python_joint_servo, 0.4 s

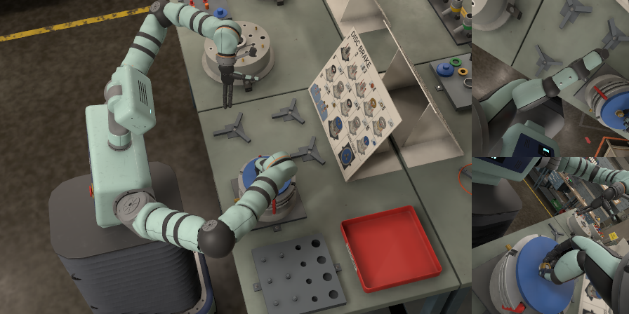R joints 128 76 -108 106 -50 69 97, 455 -153 1029, 0 -1 -100, -16 99 -1, 10, tips 13 28 104, 18 50 105, 4 51 105. L joints 113 78 -74 109 -71 100 -69, 419 112 1112, -21 -89 -41, 9 -44 89, 71, tips 101 -4 42, 19 -89 104, 4 -85 108. Torso joints 182. Base. Camera 245 -1159 2545, 8 59 -80, 97 -23 -7
right.servo_j([2.233, 1.334, -1.892, 1.854, -0.879, 1.205, 1.687])
right.gripper.move(0.010)
right.move_thumb(0.013, 0.028, 0.104)
right.move_index(0.018, 0.050, 0.105)
right.move_middle(0.004, 0.051, 0.105)
left.servo_j([1.968, 1.364, -1.292, 1.894, -1.243, 1.740, -1.208])
left.gripper.move(0.071)
left.move_thumb(0.101, -0.004, 0.042)
left.move_index(0.019, -0.089, 0.104)
left.move_middle(0.004, -0.085, 0.108)
torso.move(0.182)
base.move(0.000, 0.000, 0.000)

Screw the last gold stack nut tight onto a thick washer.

right.servo_j([2.527, 1.427, -2.179, 2.133, -1.164, 0.711, 2.781])
right.gripper.move(0.000)
right.move_thumb(0.014, 0.039, 0.100)
right.move_index(0.017, 0.044, 0.103)
right.move_middle(0.004, 0.046, 0.103)
left.servo_j([1.971, 1.361, -1.292, 1.890, -1.244, 1.743, -1.209])
left.move_index(0.019, -0.090, 0.104)
left.move_middle(0.004, -0.086, 0.107)
